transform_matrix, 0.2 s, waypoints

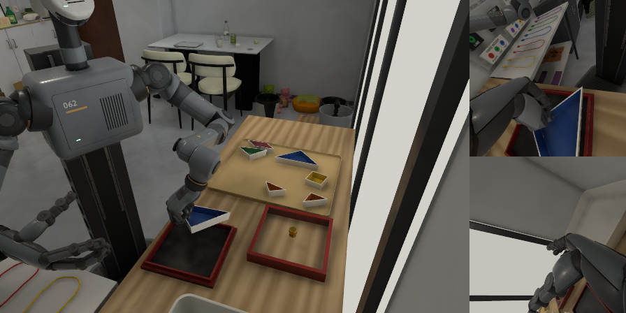R 551 -195 373, 4 98 17, 92 3 -39, 96, tips 17 -13 122, 29 106 123, 6 107 125, -18 107 121. L 404 90 93, -2 16 -99, 27 95 15, 0, tips 17 -40 122, 24 -54 124, 6 -53 124, -14 -43 56. Base. Camera 1044 -255 766, -64 56 -54, 67 74 -2
right matrix: 0.384 0.922 0.045 0.551 -0.177 0.026 0.984 -0.195 0.906 -0.386 0.174 0.373; gripper: 0.096; thumb: 0.017 -0.013 0.122; index: 0.029 0.106 0.123; middle: 0.006 0.107 0.125; ring: -0.018 0.107 0.121
left matrix: -0.962 0.273 -0.021 0.404 0.266 0.951 0.158 0.090 0.063 0.147 -0.987 0.093; gripper: 0.000; thumb: 0.017 -0.040 0.122; index: 0.024 -0.054 0.124; middle: 0.006 -0.053 0.124; ring: -0.014 -0.043 0.056
base: 0.000 0.000 0.000

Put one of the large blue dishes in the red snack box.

right matrix: 0.383 0.923 0.045 0.551 -0.177 0.026 0.984 -0.195 0.906 -0.385 0.174 0.373
left matrix: -0.947 0.320 -0.015 0.398 0.313 0.936 0.162 0.086 0.065 0.149 -0.987 0.087; thumb: 0.023 -0.074 0.103; index: 0.022 -0.034 0.114; middle: 0.006 -0.037 0.114
